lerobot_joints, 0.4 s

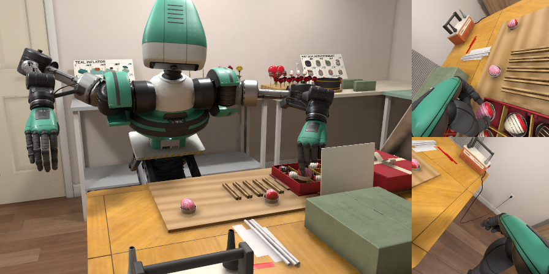R joints 68 128 -44 130 106 -46 15, 427 -415 134, 0 0 -100, 100 0 0, 96, tips 15 -12 123, 21 106 124, 4 106 125, -13 107 122, -28 104 102. L joints 102 67 -75 98 99 -63 -17, 599 254 77, 0 0 -100, -69 72 0, 14, tips 15 -27 125, 15 -66 126, 6 -44 65, -10 -42 57, -22 -41 52. Torso joints 101. Base. Camera 1442 -349 435, -91 33 -25, 34 94 -1
{"right_j1.pos": 67.7, "right_j2.pos": 127.5, "right_j3.pos": -44.1, "right_j4.pos": 130.1, "right_j5.pos": 106.0, "right_j6.pos": -46.5, "right_j7.pos": 15.0, "right_grip.pos": 100, "right_thumb_x.pos": 14.9, "right_thumb_y.pos": -12.0, "right_thumb_z.pos": 123.1, "right_index_x.pos": 21.1, "right_index_y.pos": 105.6, "right_index_z.pos": 124.2, "right_middle_x.pos": 3.9, "right_middle_y.pos": 106.3, "right_middle_z.pos": 125.3, "right_ring_x.pos": -12.5, "right_ring_y.pos": 106.7, "right_ring_z.pos": 121.6, "right_little_x.pos": -28.2, "right_little_y.pos": 104.4, "right_little_z.pos": 102.2, "left_j1.pos": 101.6, "left_j2.pos": 67.2, "left_j3.pos": -74.8, "left_j4.pos": 98.3, "left_j5.pos": 98.6, "left_j6.pos": -63.0, "left_j7.pos": -17.2, "left_grip.pos": 14, "left_thumb_x.pos": 14.7, "left_thumb_y.pos": -26.5, "left_thumb_z.pos": 124.8, "left_index_x.pos": 14.7, "left_index_y.pos": -66.4, "left_index_z.pos": 126.1, "left_middle_x.pos": 6.1, "left_middle_y.pos": -44.3, "left_middle_z.pos": 64.6, "left_ring_x.pos": -10.4, "left_ring_y.pos": -41.9, "left_ring_z.pos": 57.1, "left_little_x.pos": -21.7, "left_little_y.pos": -41.3, "left_little_z.pos": 52.1, "t1.pos": 101.4, "forward.pos": 0.0, "left.pos": 0.0, "turn_left.pos": 0.0}

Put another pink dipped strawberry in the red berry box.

{"right_j1.pos": 67.7, "right_j2.pos": 127.5, "right_j3.pos": -44.1, "right_j4.pos": 130.1, "right_j5.pos": 106.0, "right_j6.pos": -46.5, "right_j7.pos": 15.0, "right_grip.pos": 100, "right_thumb_x.pos": 14.9, "right_thumb_y.pos": -12.0, "right_thumb_z.pos": 123.1, "right_index_x.pos": 21.1, "right_index_y.pos": 105.6, "right_index_z.pos": 124.2, "right_middle_x.pos": 3.9, "right_middle_y.pos": 106.3, "right_middle_z.pos": 125.3, "right_ring_x.pos": -12.6, "right_ring_y.pos": 106.7, "right_ring_z.pos": 121.6, "right_little_x.pos": -28.2, "right_little_y.pos": 104.3, "right_little_z.pos": 102.2, "left_j1.pos": 100.1, "left_j2.pos": 67.4, "left_j3.pos": -75.1, "left_j4.pos": 98.7, "left_j5.pos": 97.9, "left_j6.pos": -61.4, "left_j7.pos": -17.5, "left_grip.pos": 0, "left_thumb_x.pos": 15.0, "left_thumb_y.pos": -36.1, "left_thumb_z.pos": 122.8, "left_index_x.pos": 16.0, "left_index_y.pos": -56.8, "left_index_z.pos": 124.1, "left_middle_x.pos": 5.9, "left_middle_y.pos": -44.4, "left_middle_z.pos": 64.5, "left_ring_x.pos": -10.6, "left_ring_y.pos": -42.1, "left_ring_z.pos": 57.0, "left_little_x.pos": -21.3, "left_little_y.pos": -41.3, "left_little_z.pos": 51.9, "t1.pos": 101.4, "forward.pos": 0.1, "left.pos": 0.0, "turn_left.pos": 0.0}
